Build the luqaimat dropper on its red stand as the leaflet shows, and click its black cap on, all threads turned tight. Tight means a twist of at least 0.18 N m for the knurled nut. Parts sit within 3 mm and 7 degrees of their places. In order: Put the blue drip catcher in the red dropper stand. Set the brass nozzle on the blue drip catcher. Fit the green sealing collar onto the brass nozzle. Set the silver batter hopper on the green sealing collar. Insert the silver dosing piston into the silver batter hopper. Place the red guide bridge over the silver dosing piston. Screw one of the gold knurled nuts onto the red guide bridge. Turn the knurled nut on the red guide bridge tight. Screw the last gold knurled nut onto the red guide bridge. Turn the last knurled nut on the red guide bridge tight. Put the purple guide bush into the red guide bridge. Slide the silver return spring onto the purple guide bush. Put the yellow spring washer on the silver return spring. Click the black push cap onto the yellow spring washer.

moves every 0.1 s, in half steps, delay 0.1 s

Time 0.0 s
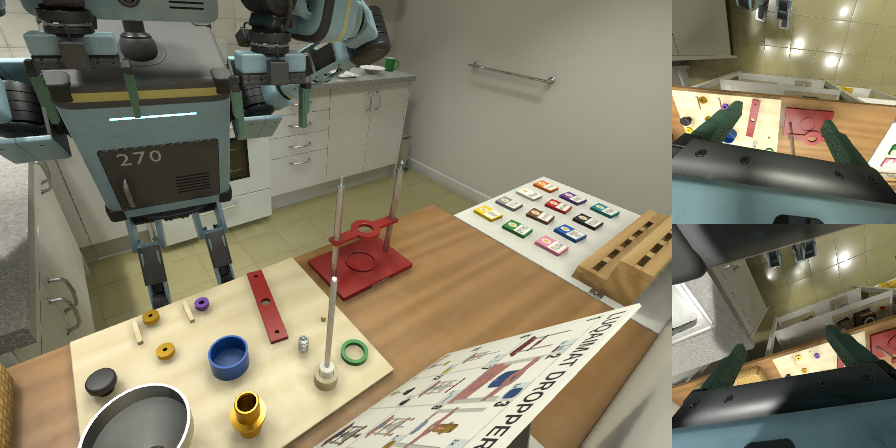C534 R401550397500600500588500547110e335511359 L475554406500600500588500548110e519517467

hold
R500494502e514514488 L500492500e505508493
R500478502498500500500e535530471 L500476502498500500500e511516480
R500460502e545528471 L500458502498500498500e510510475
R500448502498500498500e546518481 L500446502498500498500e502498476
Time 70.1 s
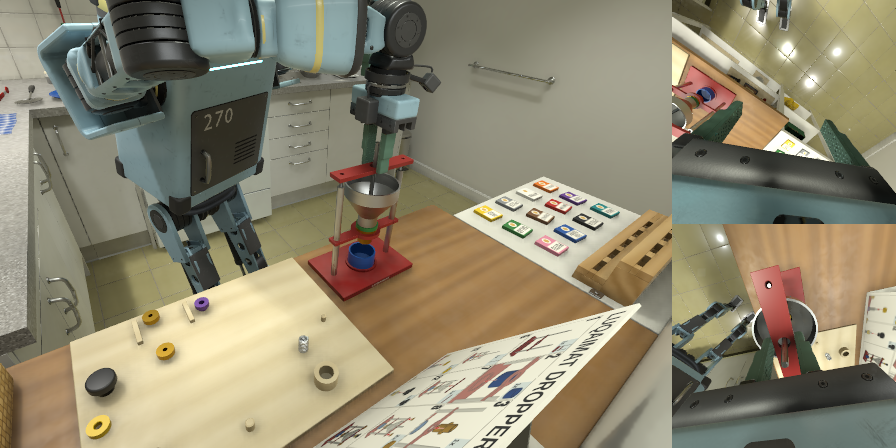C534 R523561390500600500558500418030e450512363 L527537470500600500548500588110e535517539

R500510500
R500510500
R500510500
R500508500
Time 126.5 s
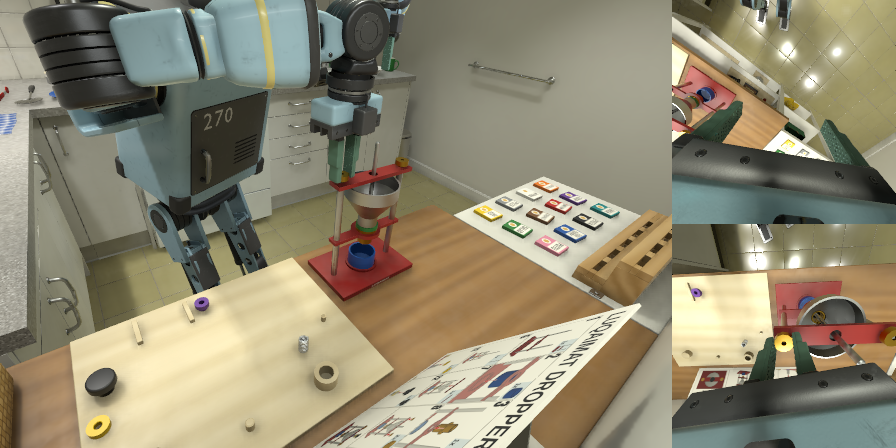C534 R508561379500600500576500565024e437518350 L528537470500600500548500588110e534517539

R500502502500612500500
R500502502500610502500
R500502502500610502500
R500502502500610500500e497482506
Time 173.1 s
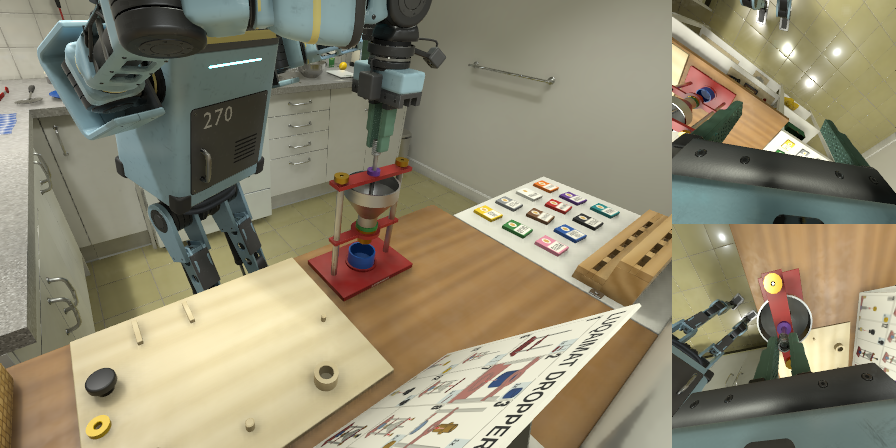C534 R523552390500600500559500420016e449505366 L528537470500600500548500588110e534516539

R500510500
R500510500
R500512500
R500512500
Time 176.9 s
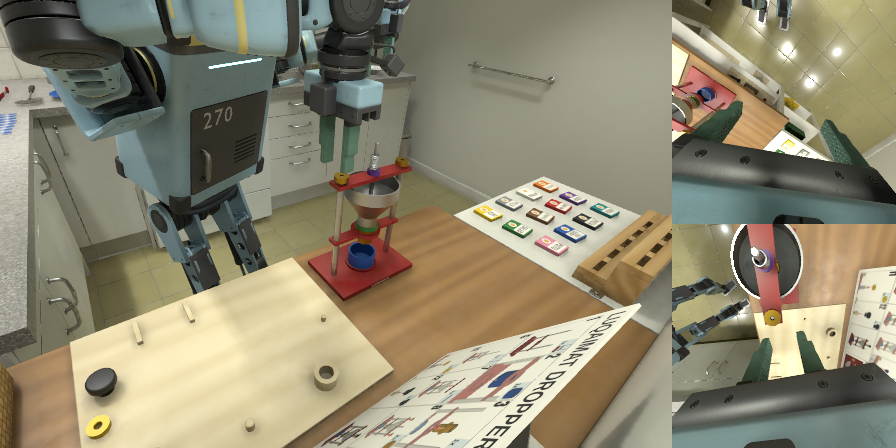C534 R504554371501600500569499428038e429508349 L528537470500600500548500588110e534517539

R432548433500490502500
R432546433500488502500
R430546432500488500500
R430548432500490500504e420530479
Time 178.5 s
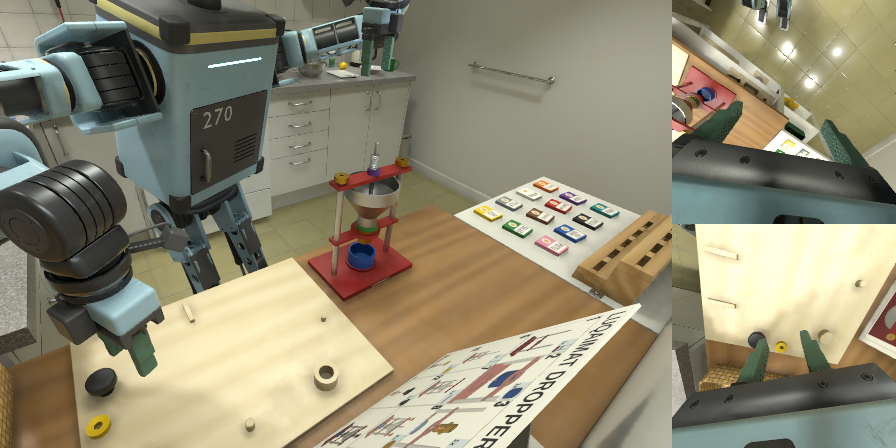C534 R444597310501600500589500454045e371537338 L527537470500600500548500588110e534516539

R461552464500492500500
R479542480498492500500
R491522493
R498506498500500500500
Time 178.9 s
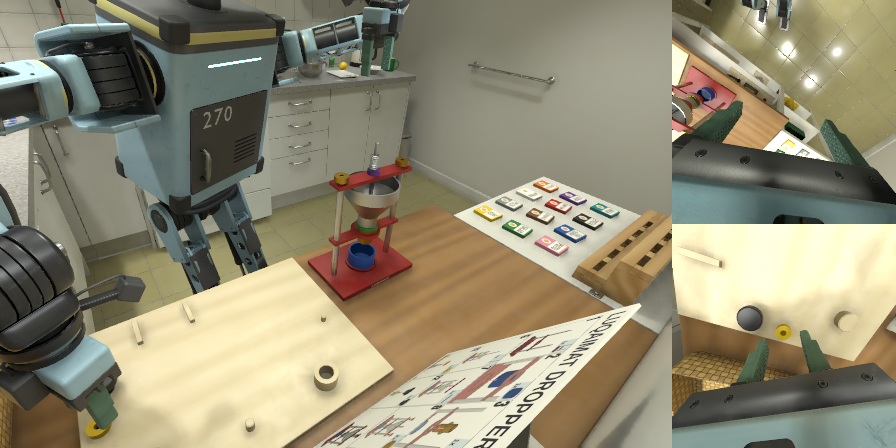C534 R436608301501600500592499460045e368539338 L527537470500600500548500588110e534516539

hold
hold
R500514500
R500528502
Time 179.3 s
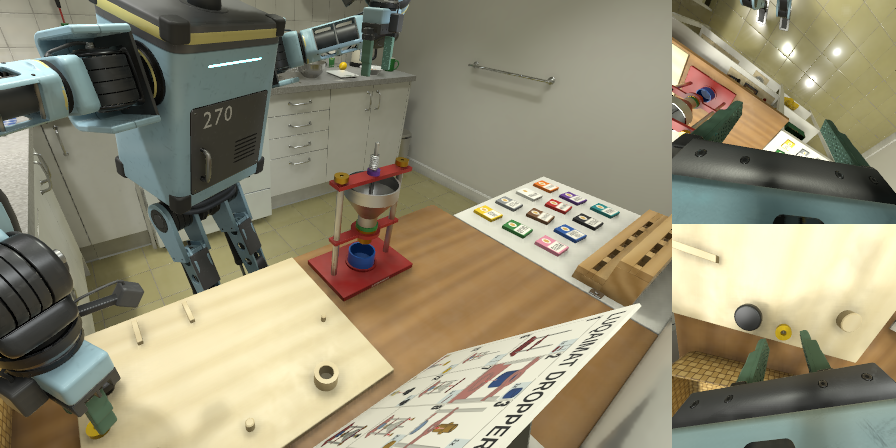C534 R435609301501600500592499460045e368539338 L528537470500600500548500588110e534516539

R500534502
R500528500
R500518500
R502508500
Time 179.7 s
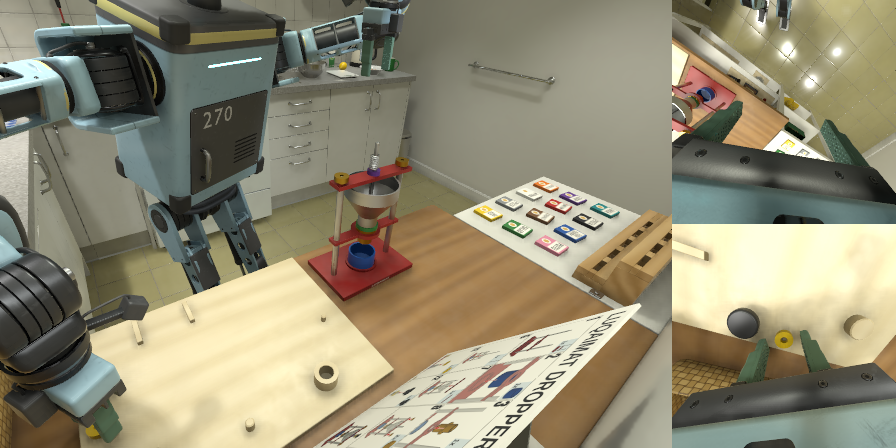C534 R435615301501600500592500460045e369540338 L528537470500600500548500588110e534516539

hold
hold
R500500500500500500475
hold
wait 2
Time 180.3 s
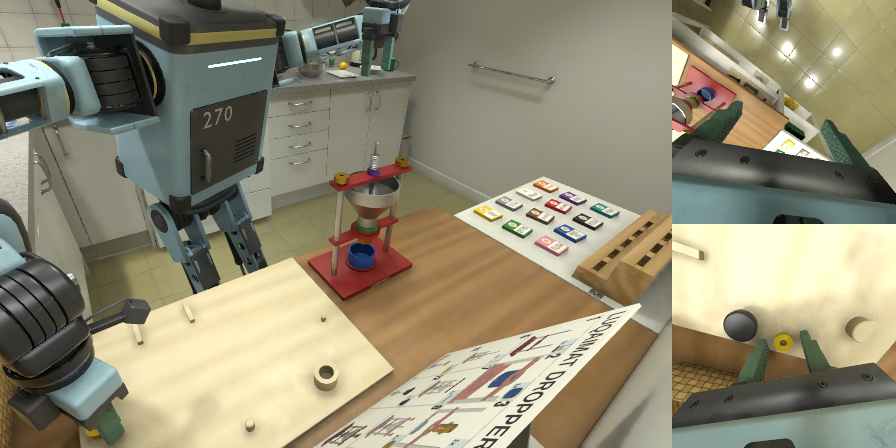C534 R435616301501600500592499460045e370540338 L527537470500600500548500588110e534516539

hold
hold
hold
R500500500500500500493
R500500500500500500504
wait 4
R502474502500502500500
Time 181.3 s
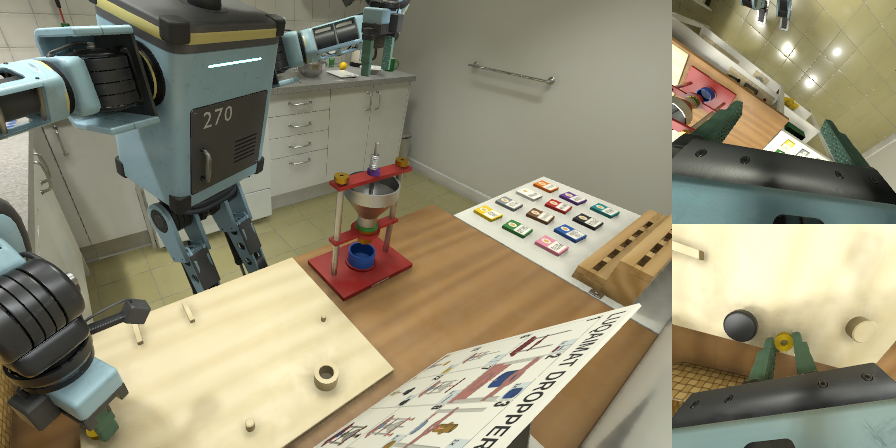C534 R435616301501600500592499460025e370540338 L528537470500600500548500588110e534516539

R507446507500504500500
R525436522500506500500e498484500
R540440539500510500500e509482497
R556444553500510500500e521482493
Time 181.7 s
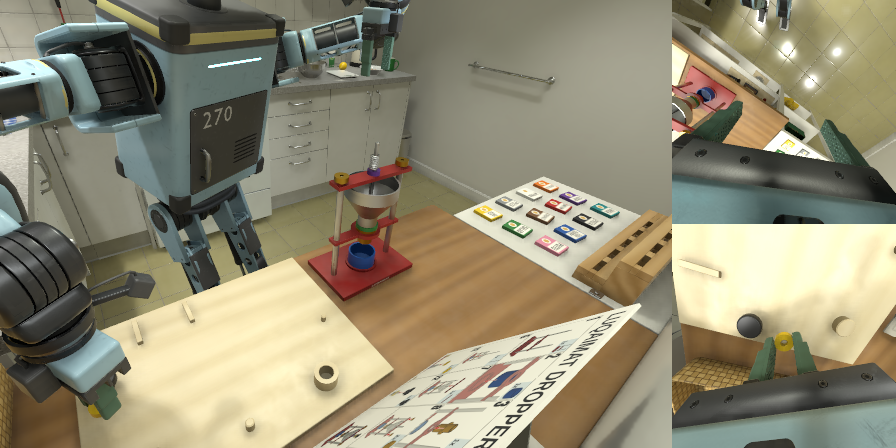C534 R439605304501600500590499456025e369539338 L527537470500600500548500588110e534516539

R563448563502510500500
R565448565502510500500
R565446565500510500500
R565448565500512500500
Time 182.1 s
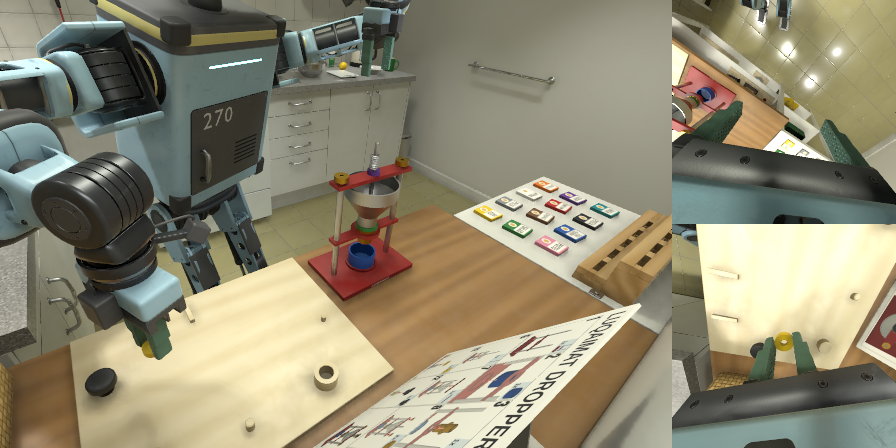C534 R452593318501600500586500449025e375535337 L528537470500600500548500588110e534517539

R565448563500512500500
R565448563500510500500
R565448565500510500500e559464499
R565448565502510498500e560458503
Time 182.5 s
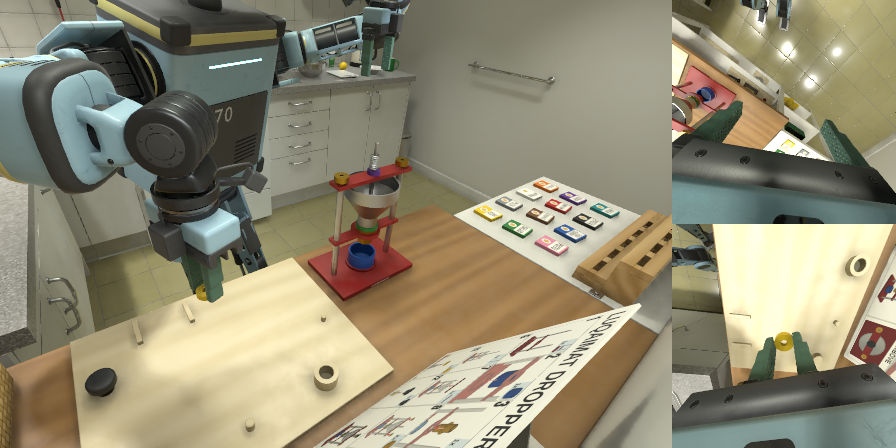C534 R466582332500600500582499442025e386529335 L528537470500600500548500588110e534517539

R565448563502510500500e564462506
R565448563500510500500e571468509
R565450563500512500500e569468513
R565446563500512498500e568462519
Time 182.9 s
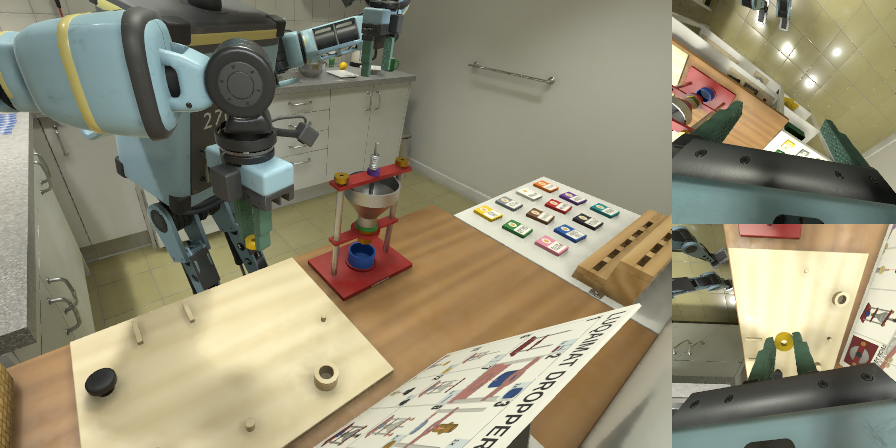C534 R480570347500600500577500436025e401521337 L528537470500600500548500588110e534517539

R565450565500510500500e569464523
R565448565500510500500e572462530
R565448563500510500500e571460536
R565446563500510500500
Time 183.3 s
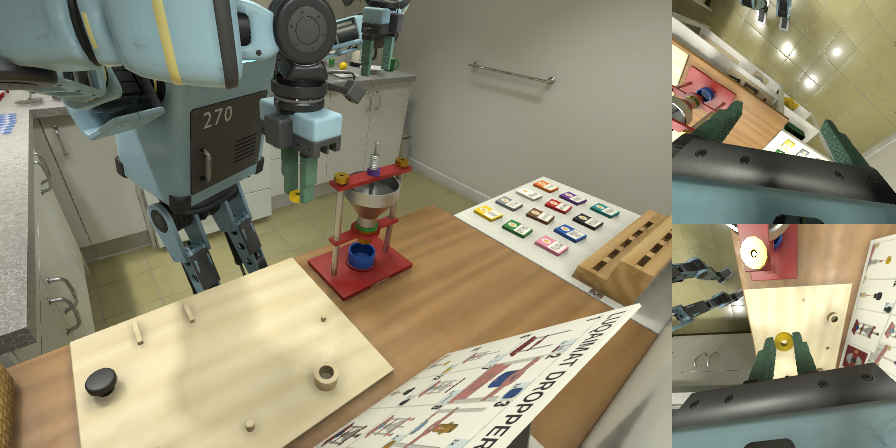C534 R494559361500600500571500430025e416513342 L527537470500600500548500588110e534516539

R565448563500510500500
R565448563500510498500
R565452565500510498500
R563458563500510500500
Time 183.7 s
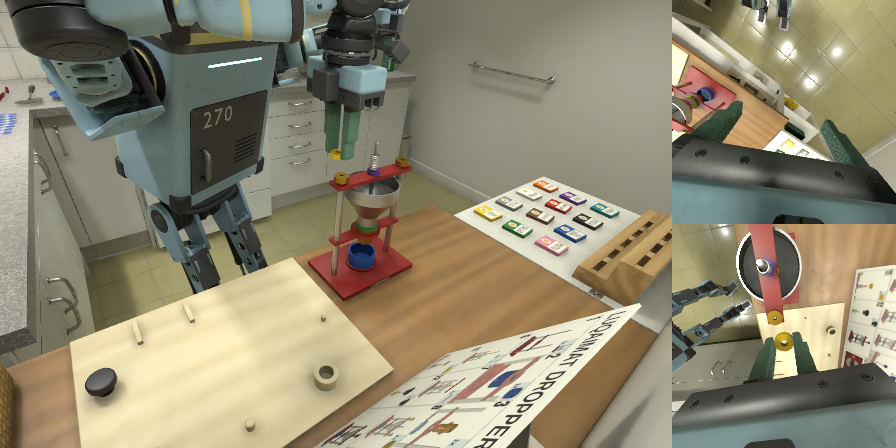C534 R508547376501600500566500424025e432505352 L528537470500600500548500588110e534516539

R558468556500508500500
R544490543500508500500
R528510529500508500500
R514512512500506498500
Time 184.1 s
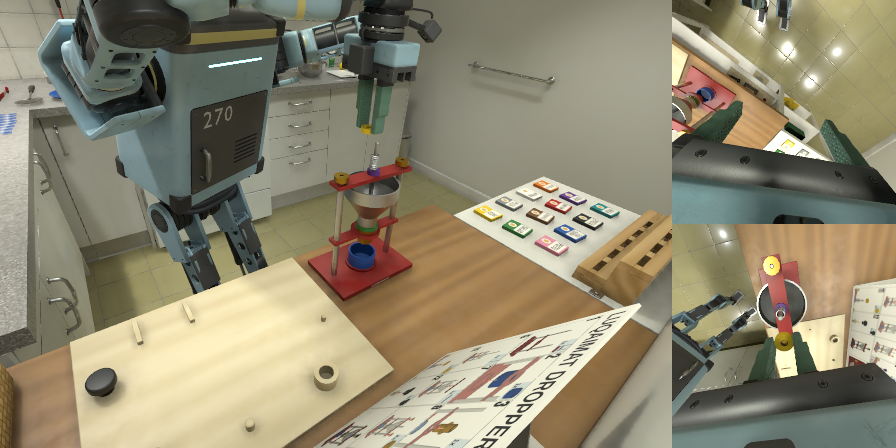C534 R519543387500600500560500420025e445502363 L528537470500600500548500588110e534516539

hold
hold
hold
hold
R504504503
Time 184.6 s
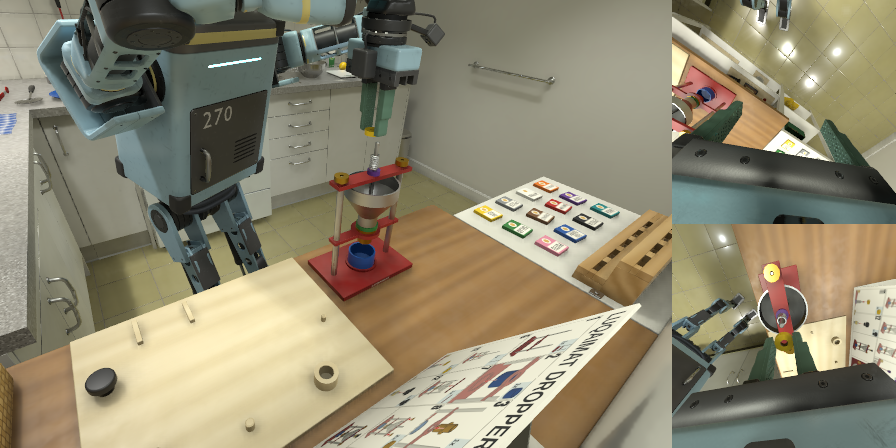C534 R520543388501600501559500419025e446503364 L527537470500600500548500588110e534516539

R505506505
R507506505
R509506506
R509506506500500502500
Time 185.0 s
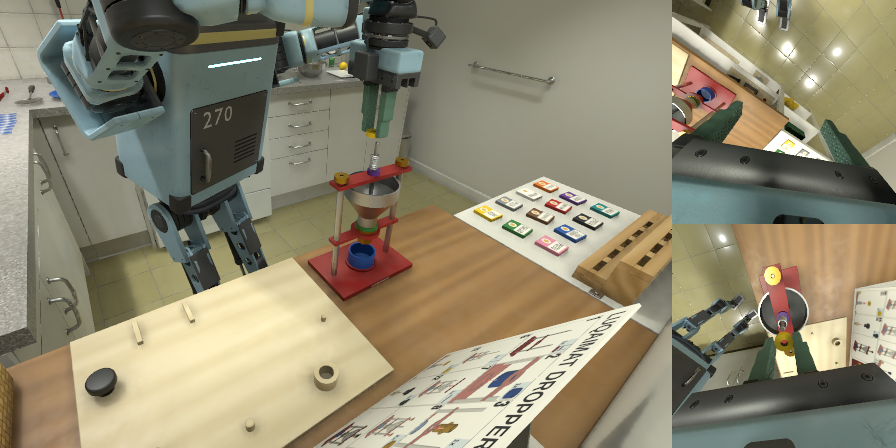C534 R521544389501600500559500419025e447503365 L528537470500600500548500588110e534516539

R507506505
R507506505
R507508505
R504508503
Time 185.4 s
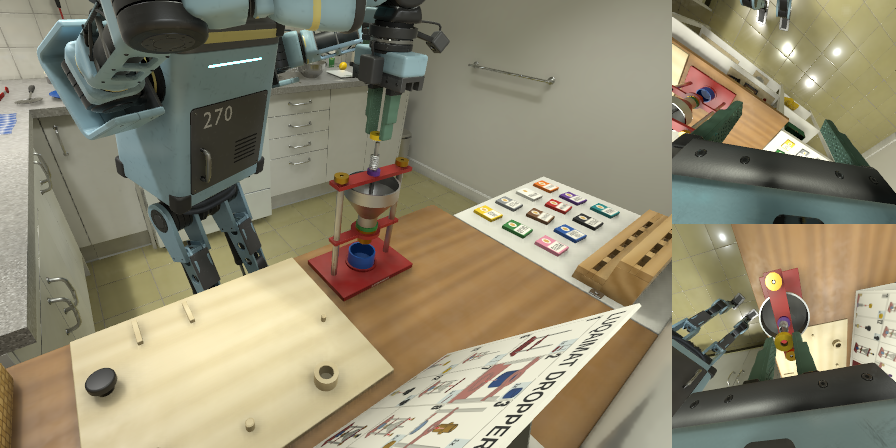C534 R522546390500600500559500419025e449504367 L528537470500600500548500588110e534516539

R500510500
R500512500
R500512500e496496499
R500512500e498496500
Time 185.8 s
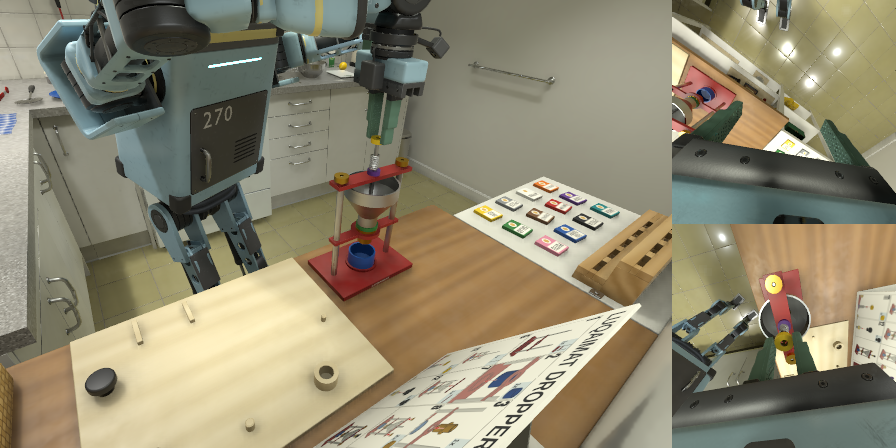C534 R523548391500600500559500419025e450505367 L528537470500600500548500588110e534516539

R500510502e498502498
R498510500
R498510500
R500514500
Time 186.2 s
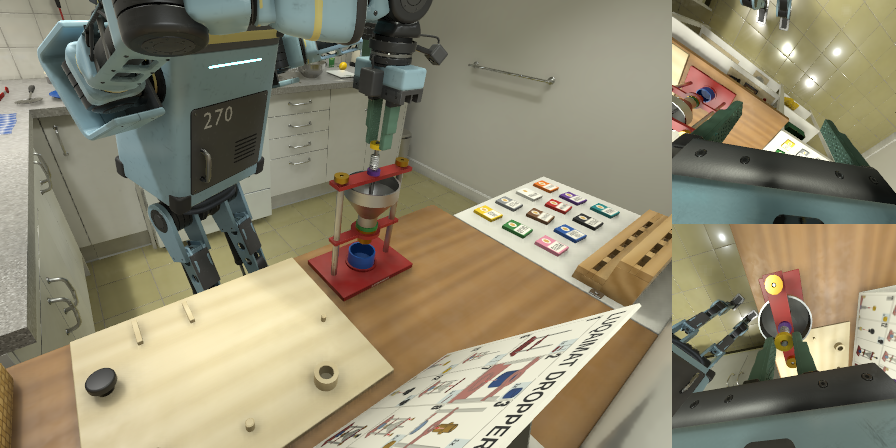C534 R523550391500600500559500419025e450505366 L528537470500600500548500588110e534516539

R500510500
R500508500
R500506500
hold
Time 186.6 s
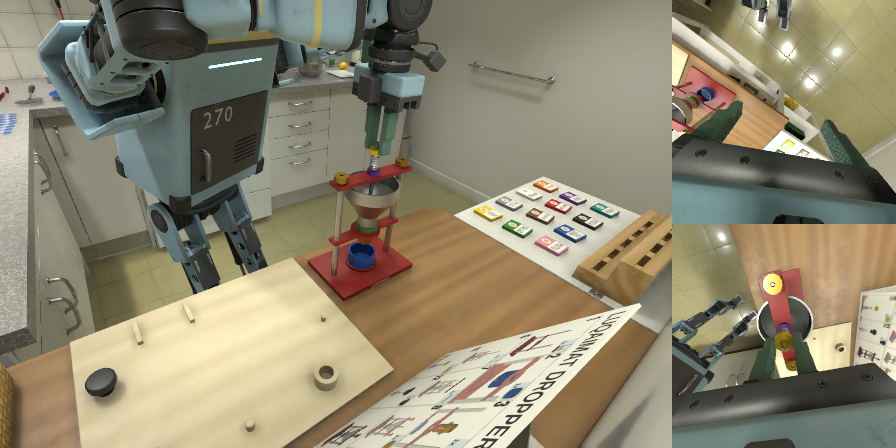C534 R523553391500600500559500419025e450506366 L528537470500600500548500588110e534516539

R500502500
hold
hold
R500502500500500500519
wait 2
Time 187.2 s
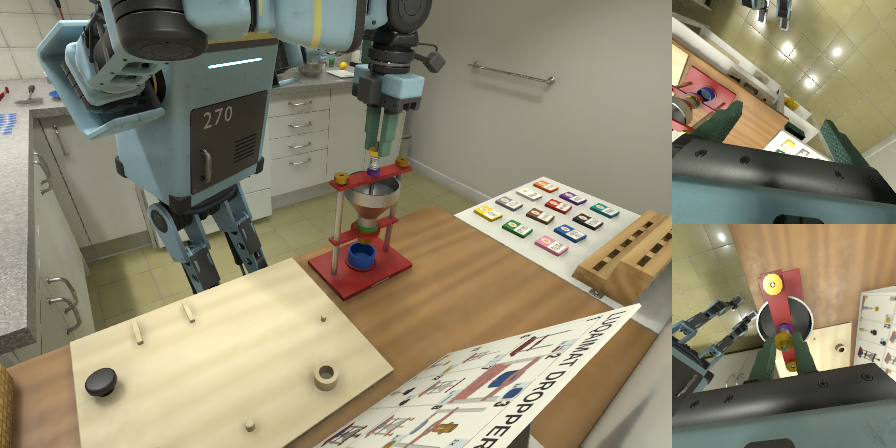C534 R523553391500600500559500419028e450506366 L527537470500600500548500588110e534516539

hold
R500488500
R500464500
R496448497
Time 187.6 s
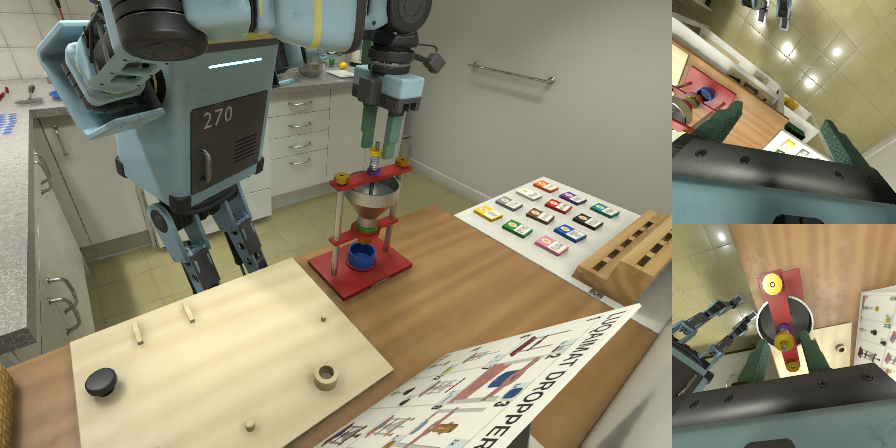C534 R523553390500600500559500419044e450506366 L528537470500600500548500588110e534516539

R487452490
R473474478
R457506465
R443530453
